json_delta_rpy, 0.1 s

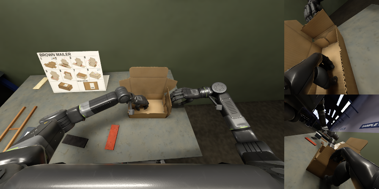R 389 -212 114, 0 56 -83, 0 83 56, 57, tips 15 11 124, 21 83 126, 4 82 125, -13 84 122, -28 85 109. L 397 1 17, 1 0 -100, -34 94 0, 27, tips 15 -24 124, 21 -66 125, 4 -67 125, -12 -69 122, -27 -72 110. Base. Head 0 52. Camera 76 -1 618, 60 0 -80, 0 -100 0

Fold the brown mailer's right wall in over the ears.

{"right": {"position": {"x": 0.2, "y": 11.9, "z": -4.1}, "rotation": {"roll": 2.1, "pitch": 0.0, "yaw": 0.0}, "grip": 0.60}, "left": {"grip": 0.26}}
